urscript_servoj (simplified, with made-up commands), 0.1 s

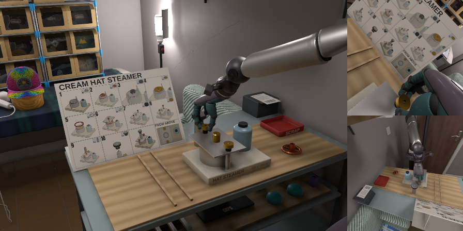R joints 8 22 23 92 -15 31 8, 606 114 129, -1 -1 -100, 98 22 -1, 21, tips 15 28 124, 24 64 125, 6 65 125, -10 42 56, -22 41 51. Torso joints 592. Base. Camera -161 690 586, 79 -47 -40, -52 -85 -2
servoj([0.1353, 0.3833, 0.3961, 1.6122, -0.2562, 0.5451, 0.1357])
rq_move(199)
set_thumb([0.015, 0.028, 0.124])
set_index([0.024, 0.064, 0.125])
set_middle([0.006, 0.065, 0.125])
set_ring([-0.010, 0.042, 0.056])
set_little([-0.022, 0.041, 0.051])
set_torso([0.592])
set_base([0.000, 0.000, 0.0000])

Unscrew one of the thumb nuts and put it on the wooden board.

servoj([0.5027, 0.5409, 0.7987, 1.5221, -0.0609, 0.6638, -0.5574])
rq_move(239)
set_thumb([0.016, 0.046, 0.119])
set_index([0.023, 0.055, 0.123])
set_middle([0.006, 0.056, 0.122])
set_little([-0.021, 0.041, 0.051])
set_base([0.000, 0.000, -0.0001])
